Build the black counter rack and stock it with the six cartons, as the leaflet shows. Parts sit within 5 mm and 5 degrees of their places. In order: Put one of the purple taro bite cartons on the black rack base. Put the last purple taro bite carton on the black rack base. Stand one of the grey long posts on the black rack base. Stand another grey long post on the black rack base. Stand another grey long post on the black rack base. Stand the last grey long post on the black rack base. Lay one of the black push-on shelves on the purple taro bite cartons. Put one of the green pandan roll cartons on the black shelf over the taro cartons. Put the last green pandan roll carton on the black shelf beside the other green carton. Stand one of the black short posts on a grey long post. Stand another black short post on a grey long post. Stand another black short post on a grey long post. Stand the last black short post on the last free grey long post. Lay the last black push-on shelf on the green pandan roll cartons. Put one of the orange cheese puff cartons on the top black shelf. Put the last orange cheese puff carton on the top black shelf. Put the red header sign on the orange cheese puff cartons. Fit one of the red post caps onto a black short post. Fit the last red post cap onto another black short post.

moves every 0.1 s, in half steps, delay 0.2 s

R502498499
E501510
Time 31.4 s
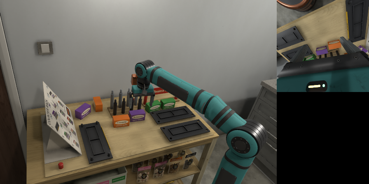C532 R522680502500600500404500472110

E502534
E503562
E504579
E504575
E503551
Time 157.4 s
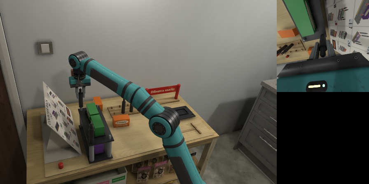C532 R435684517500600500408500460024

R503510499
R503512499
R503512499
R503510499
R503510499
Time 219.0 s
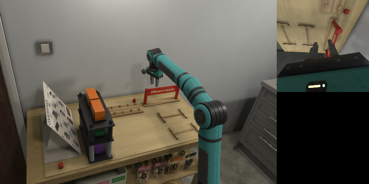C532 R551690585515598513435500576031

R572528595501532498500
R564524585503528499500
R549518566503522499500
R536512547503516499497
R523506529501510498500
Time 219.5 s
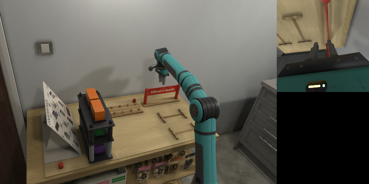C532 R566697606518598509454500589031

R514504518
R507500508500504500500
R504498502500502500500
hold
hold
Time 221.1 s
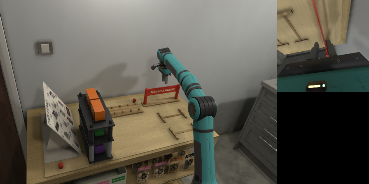C532 R570698612519598508460500592028

R499564497
R499570497
R499562497
R501550498
R501534498
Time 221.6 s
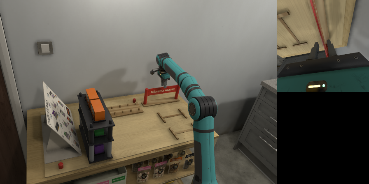C532 R569711612519598508460500592028

R501522498
hold
R501502498
hold
hold
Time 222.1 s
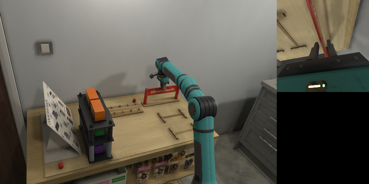C532 R569716612519598508460500592028

hold
R501496498500500500472
hold
hold
R501498498
R499486497
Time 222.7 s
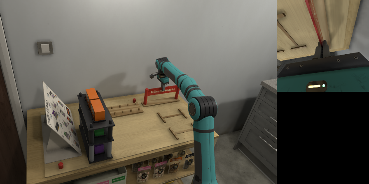C532 R570716612519598508460500592003

R500464496
R487442484500494500500
R469424465500488500500
R449416447500482500500
R438412434502478501500
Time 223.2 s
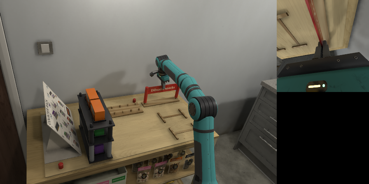C532 R568710611519598508459500591003

R433412428500474500500
R431410426500474500500
R430410426500474500500
R431410426499474502500
R432410427499474502500
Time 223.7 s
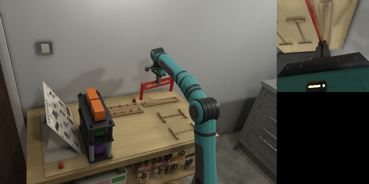C532 R555692597518598512444500583003

R431410426500474500500
R430410425500474500500
R431410424500474500500
R433410426499474501500
R433410426499474501500
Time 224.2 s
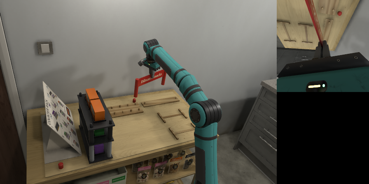C532 R538671579515598515427500568003

R432412424500474500500
R429414424501474502500
R426418420501472502500
R425424418498472501500
R423430416498470501500
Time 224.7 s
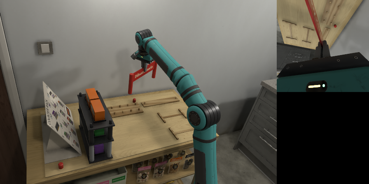C532 R522652563511598518415500552003

R420436414498470501500
R420442411500468500500
R418448409500468500500
R415456406500468500500
R414462406499468503500
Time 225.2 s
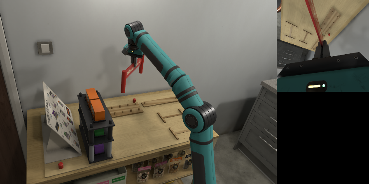C532 R504639545507598520405501531003

R413470404499466502500
R413476403498466502500
R410482402500466500500
R410486402500466500500
R409488400500466502500
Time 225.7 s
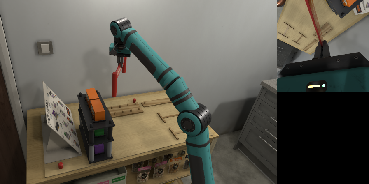C532 R485633524502598521400500507003

R411488399498464502500
R410488400498466502500
R411490401500466502500
R411500404500466502500
R415512404500466500500
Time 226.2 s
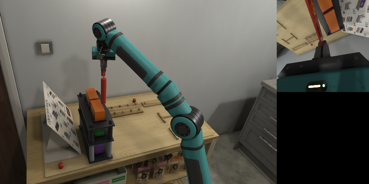C532 R464632503496598521402500481003

R426536417500472500500
R444562437500478500500
R467568461499486502500
R487560478
R498544490
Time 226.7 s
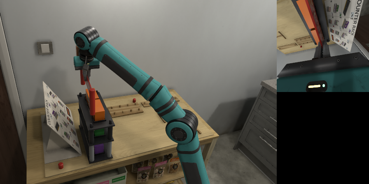C532 R449641487492598520408501461003

R500530496
R501516498
R503506499
R505498498500500500500
hold
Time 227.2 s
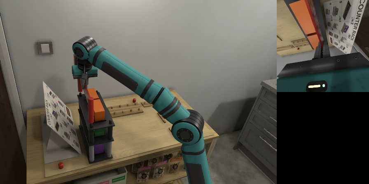C532 R448648486491598519408500460003

hold
hold
hold
hold
R504496500
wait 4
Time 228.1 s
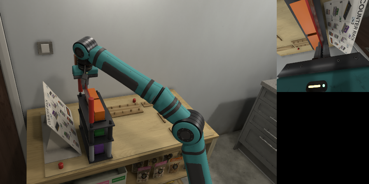C532 R448648486492598519408500460003

R503502499
R503506499
R503510499
R503510499
R503510499
R503510499
R503510499
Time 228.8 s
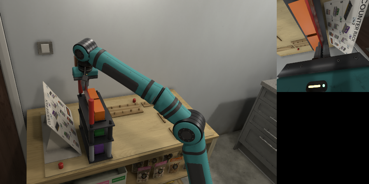C532 R448650486492598519408500460003

R503510499
R503510497
R505512498
R505512498
R503512499
